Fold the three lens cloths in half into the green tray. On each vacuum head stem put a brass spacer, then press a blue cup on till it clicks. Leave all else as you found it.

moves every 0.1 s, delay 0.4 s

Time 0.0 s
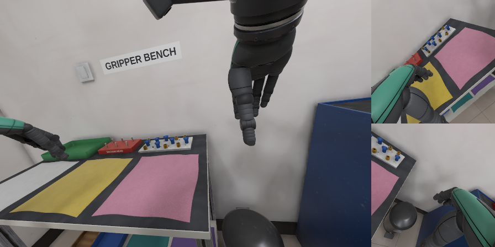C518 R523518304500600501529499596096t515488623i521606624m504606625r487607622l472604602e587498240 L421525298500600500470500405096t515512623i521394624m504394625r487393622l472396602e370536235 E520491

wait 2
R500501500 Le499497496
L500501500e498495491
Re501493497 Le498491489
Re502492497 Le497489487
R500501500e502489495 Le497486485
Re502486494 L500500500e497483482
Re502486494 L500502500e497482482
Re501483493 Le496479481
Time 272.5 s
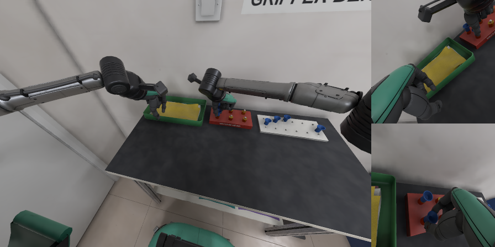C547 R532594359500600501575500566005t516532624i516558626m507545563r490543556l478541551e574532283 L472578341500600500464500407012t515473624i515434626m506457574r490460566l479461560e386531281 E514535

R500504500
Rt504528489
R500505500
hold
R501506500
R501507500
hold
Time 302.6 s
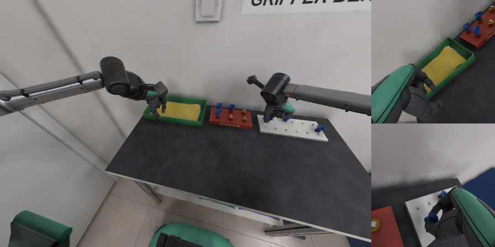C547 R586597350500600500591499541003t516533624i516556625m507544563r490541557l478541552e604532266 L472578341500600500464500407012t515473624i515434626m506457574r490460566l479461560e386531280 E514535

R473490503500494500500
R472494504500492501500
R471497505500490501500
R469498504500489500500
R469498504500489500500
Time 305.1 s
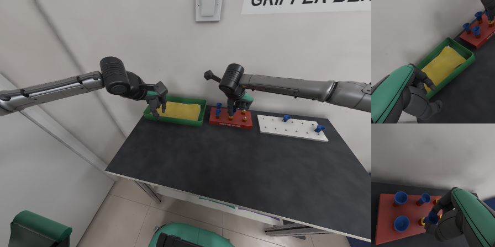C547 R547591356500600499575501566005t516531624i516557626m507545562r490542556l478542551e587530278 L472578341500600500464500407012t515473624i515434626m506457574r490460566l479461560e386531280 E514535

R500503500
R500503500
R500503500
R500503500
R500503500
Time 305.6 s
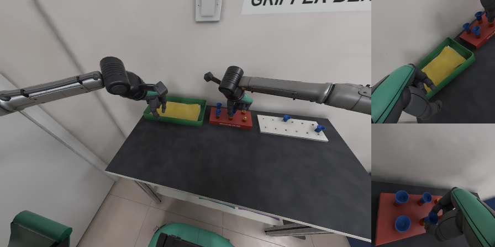C547 R547592356500600499575501566005t516531624i516557626m507545562r490542556l478542551e587531278 L472578341500600500464500407012t515473624i515434626m506457574r490460566l479461560e386531280 E514535

R500503500
hold
hold
Rt501514496i502486495m500500501
Rt503522492i504478490r500500501
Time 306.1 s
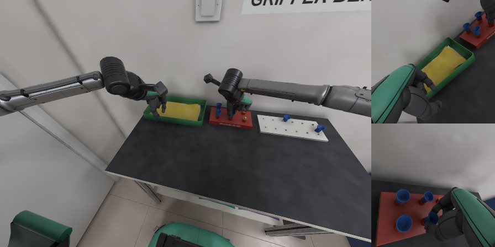C547 R547594356500600500575500566005t516531624i516557626m507545562r490542556l478542551e586531278 L472578341500600500464500407012t515473624i515434626m506457574r490460566l479461560e386531281 E514535

R500503499t503527489i505474487r500501500
Rt503527489i505473487
R500503499
R500504500m500500499
R500505500
hold
R500506499
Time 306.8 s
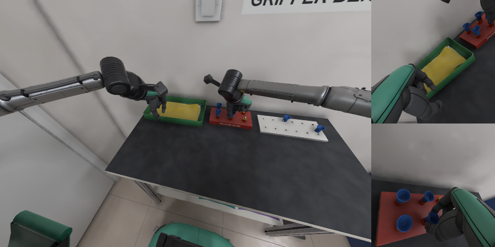C547 R547594356500600500575500566004t516532624i516556625m507545563r490543556l478542551e586532278 L472578341500600500464500407012t515473624i515434626m506457574r490460566l479461560e386531281 E514535

hold
R501507499
hold
R500508500
R500509500
Rt505526490
R501509499
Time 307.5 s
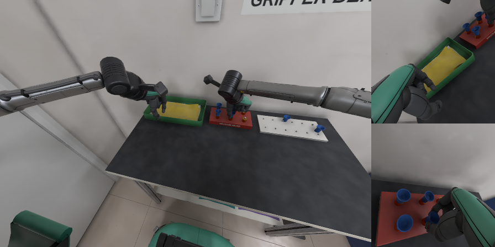C547 R547595356500600500575500566004t515532623i517556625m507545562r490543556l478542551e587532278 L472578341500600500464500407012t515473624i515434626m506457574r490460566l479461560e386531281 E514535

R501510499
hold
hold
hold
R501506500
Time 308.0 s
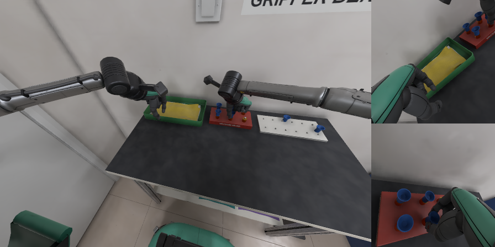C547 R547595357500600500575500566003t515532623i517556625m507545562r490543556l478542551e586532279 L472578341500600500464500407012t515473624i515434626m506457574r490460566l479461560e386531281 E514535

R501503500
R500501500t506526490
R500500500
R500498499
R500497499
Rt506527489
hold
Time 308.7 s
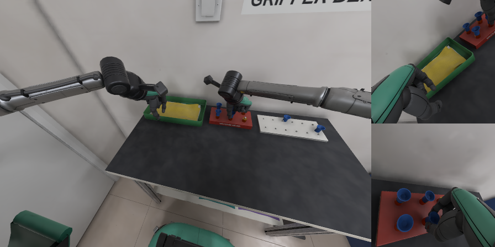C547 R547595356500600500575500566004t515532624i517556625m507545562r490543556l478542551e586532278 L472578341500600500464500407012t515473624i515434626m506457574r490460566l479461560e386531281 E514535

hold
R500498500t503514496i502486495
Rt499500500i500499500
Rt500499500i500501500
Rt500499500i499501500
Rt501499499i500502499
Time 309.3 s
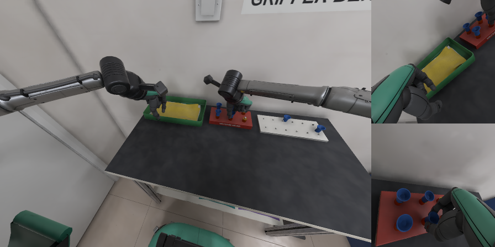C547 R547595356500600500575500566004t516532624i517556625m507545562r490543556l478542551e586532278 L472578341500600500464500407012t515473624i515434626m506457574r490460566l479461560e386531280 E514535

Rt501498499i500502499
Rt500492500i499511500m500499504r500498503l501498502
Rt499490500i498513500r500499503l501498503
Rt499494501m500498508r500498506l500498505
Rt499499501m500499507r500499505l500499504
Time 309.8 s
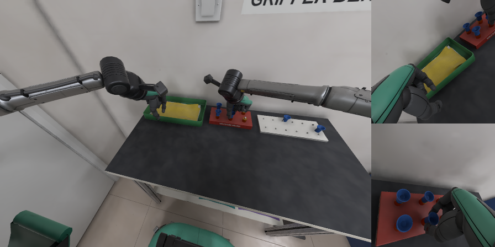C547 R547594356500600500575500566009t516529624i517559625m507545562r490543556l478542551e586531278 L472578341500600500464500407012t515473624i515434626m506457574r490460566l479461560e386531280 E514535

Rm500500506r500500504
Rt500501500r500500502l501500502
Rr500500502
Rm499500501l500500502
Rr500500502
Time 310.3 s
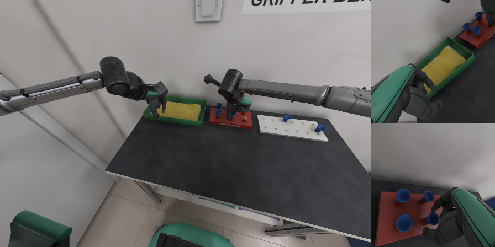C547 R547594356500600499575500566022t515520625i515572625m507543572r490541563l478539557e586531278 L472578341500600500464500407012t515473624i515434626m506457574r490460566l479461560e386531280 E514535

Rm500500501l500500501
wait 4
R500498500
R500496500
R500492500
R500488499
R500484500
R500482500
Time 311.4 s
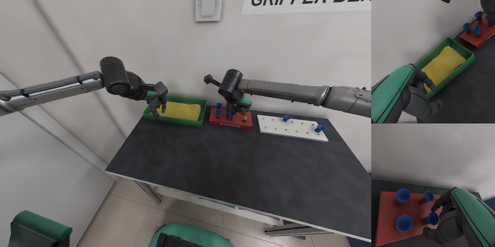C547 R547594356500600499575501566022t515521624i515573625m506543574r490541566l478539559e586531278 L472578341500600500464500407012t515473624i515434626m506457574r490460566l479461560e386531280 E514535

R500485500
R500492500
R500497500
hold
hold
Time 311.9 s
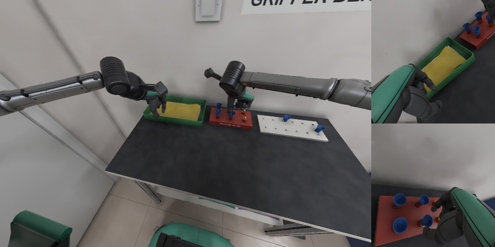C547 R547588356500600500575500566022t515521624i515573625m506543574r490541566l478539559e587528278 L472578341500600500464500407012t515473624i515434626m506457574r490460566l479461560e386531280 E514535

R507499499500498500500t500503500i500498500
R514499499500495500500t501508499i501493499m500500498r500500498l501500499
R520498499501494500500t501500500i500499500m500501500r500499500l501500500
R523498499500493500500t500498500m500500501
R527498499500492500500i499503501r500500501l500500501
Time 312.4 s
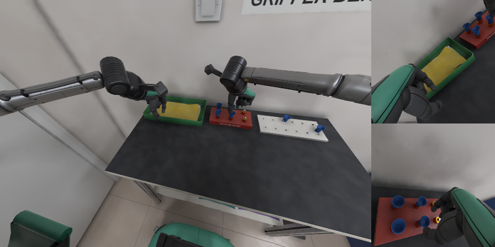C547 R547586356500600499575501566022t515521624i515573625m506543574r490541566l478539559e587528278 L472578341500600500464500407012t515473624i515434626m506457574r490460566l479461560e386531280 E514535

R530499499500491500500
R534499499500490500500
R538500498500489501500t500499500
R542500498500487501500
R545501498500485500500
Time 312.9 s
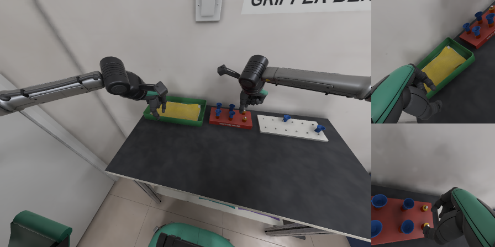C547 R557585356500600500567500574020t515523624i515571625m507543574r490540566l479539559e596527272 L472578341500600500464500407012t515473624i515434626m506457574r490460566l479461560e386531280 E514535

R546502498500485500500
R546503498501486500500
R543503498501488501500
R540504499500490500500
R534504499500493500500
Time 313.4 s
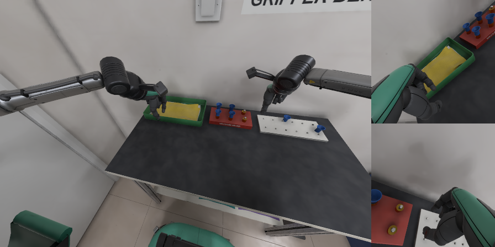C547 R580585355500600500546500589021t515522624i515572626m507543575r490540566l479539560e609528260 L472578341500600500464500407012t515473624i515434626m506457574r490460566l479461560e386531280 E514535

R528505499500496500500
R522508499
R518511499500499500500
R515513499
R512513499
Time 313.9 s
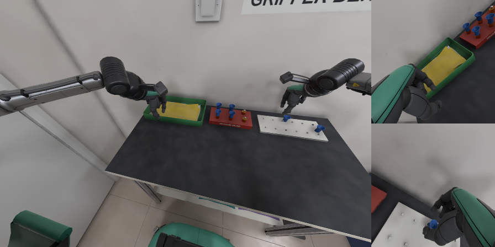C547 R599587355500600500530500595021t515522624i515572626m507543575r490540566l479539560e616530250 L472578341500600500464500407012t515473624i515434626m506457574r490460566l479461560e386531280 E514535

R507509499
hold
R500500500
hold
hold
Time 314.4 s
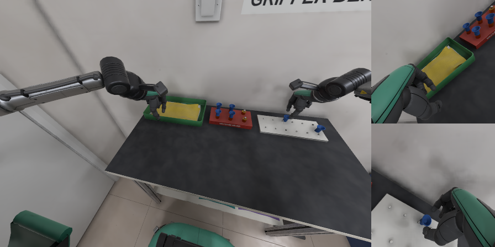C547 R609593355500600500528500596021t515522624i515572626m507543575r490540566l479539560e617532248 L472578341500600500464500407012t515473624i515434626m506457574r490460566l479461560e386531280 E514535

R500502500
R501504501
R502506501
R501507500
R500509500
R500510500
R500510500e499500502
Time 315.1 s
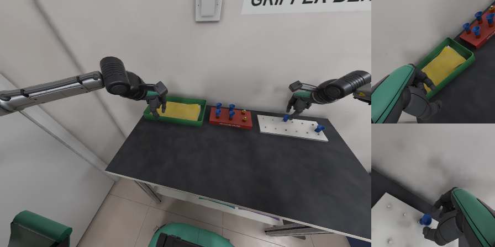C547 R609594355500600500529500596021t515522624i515572626m507543575r490540566l479539560e617533248 L472578341500600500464500407012t515473624i515434626m506457574r490460566l479461560e386531280 E514535

R500509500
R500506500
R500505500
hold
hold
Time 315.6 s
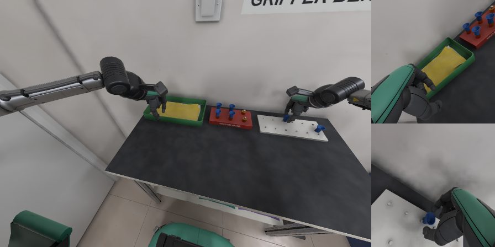C547 R610600355500600500529500596021t515522624i515572626m507543575r490540566l479539560e617534249 L472578341500600500464500407012t515473624i515434626m506457574r490460566l479461560e386531280 E514535

hold
Rt500505500i500494500
hold
Ri501493500
Rt500504500i501493500
Rt500504500i501494500
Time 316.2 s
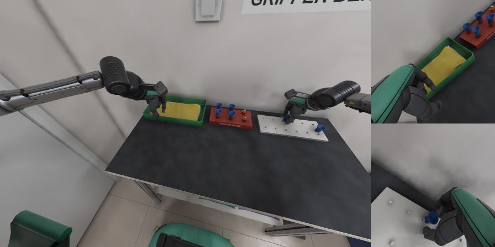C547 R610602355500600500529500596021t515522624i515572626m507543575r490540566l479539560e617535250 L472578341500600500464500407012t515473624i515434626m506457574r490460566l479461560e386531280 E514535

Ri500493500
Rt499504500i500494500
Rt500504500i501493500
Rt500502499i501496498
Rt501507498i501492497m500500498r500500498l500500498
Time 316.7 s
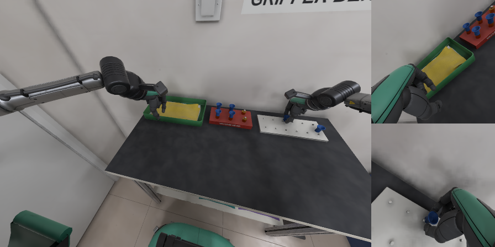C547 R610602355500600500529500596009t515528624i516562626m507543575r490540566l479539560e617535250 L472578341500600500464500407012t515473624i515434626m506457574r490460566l479461560e386531280 E514535

Rt502512496i502489495m500500497r500500497l501500497
Ri502489496m500500497r500500497
Rt501512497i502488496m500500497r500500497l501501497
Rt501511497m500500497r500500497
Rm500500497r500500497l500500498
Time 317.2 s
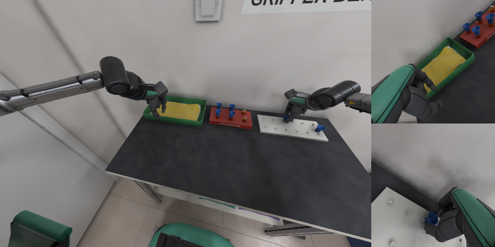C547 R610602355500600500529500596005t515530624i516557626m507543574r490540566l479539559e617535250 L472578341500600500464500407012t515473624i515434626m506457574r490460566l479461560e386531280 E514535

Rm500500497r500500497l500500498
hold
Rm500500497r500501497l500501498
hold
R500496499m500500497l500501498
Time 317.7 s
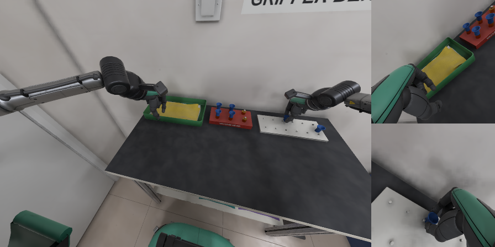C547 R610602355500600500529500596003t515532624i516556625m507543569r490540561l479540555e617535250 L472578341500600500464500407012t515473624i515434626m506457574r490460566l479461560e386531280 E514535

R500491499t502510497r500501499
R500486500
R500484500m500501498r500501499l500501499
R499484500
R497484500500501500500
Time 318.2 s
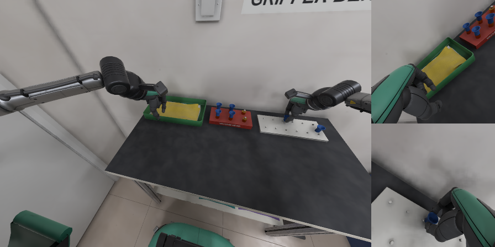C547 R610601355500600500529500596003t515532624i516555625m507544565r490541557l478541552e617535249 L472578341500600500464500407012t515473624i515434626m506457574r490460566l479461560e386531280 E514535

R492483502500503500500
R485483503500505500500
R478486505500508500500
R474491506500510499500
R472495506500512499500
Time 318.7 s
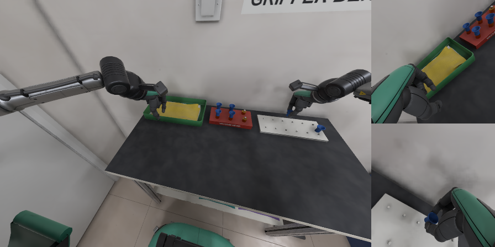C547 R609593355500600500530500596003t516532624i516555625m507545563r490542556l478542551e617532249 L472578341500600500464500407012t515473624i515434626m506457574r490460566l479461560e386531280 E514535

R470497506500514500500
R469497506500517500500
R467498506500518500500
R467499506500518499500
R469499507500516499500
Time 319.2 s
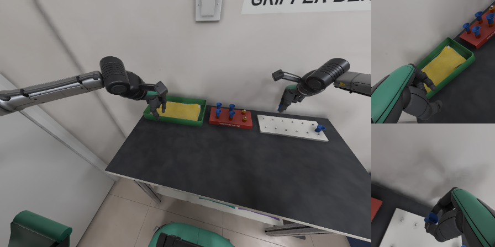C547 R596588358500600500545500589003t516532624i516555625m507545563r490542556l478542551e614530254 L472578341500600500464500407012t515473624i515434626m506457574r490460566l479461560e386531280 E514535

R471499506500513500500
R473499505500509500500
R476500504500506500500
R479501504
R482503504
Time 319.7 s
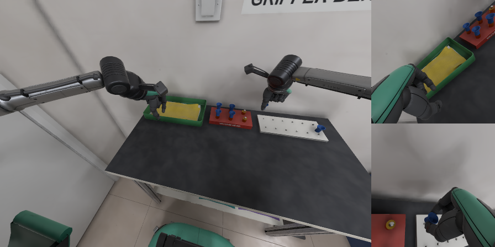C547 R580587361501600500570499571003t516532624i516555625m507545563r490542556l478542551e604529266 L472578341500600500464500407012t515473624i515434626m506457574r490460566l479461560e386531280 E514535

R484505503
R486506502
R488506502
R491504502
R496502501
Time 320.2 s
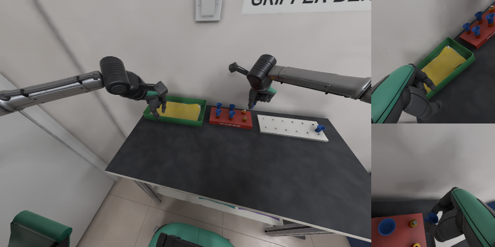C547 R569588363500600500575500566003t516532624i516555625m507545563r490542556l478542551e595529273 L472578341500600500464500407012t515473624i515434626m506457574r490460566l479461560e386531280 E514535

hold
hold
hold
R500500500
R500501501
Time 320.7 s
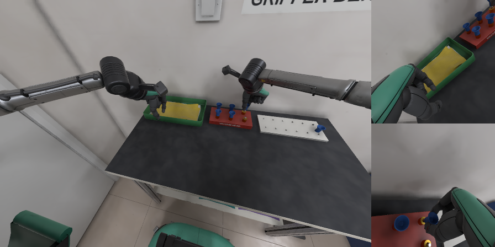C547 R564590364500600500575500566005t516531624i516556626m507545563r490542556l478542551e591531275 L472578341500600500464500407012t515473624i515434626m506457574r490460566l479461560e386531280 E514535

R500502502
R500503501
R500504500
R500504499
R501503500
R500503500
R500504499
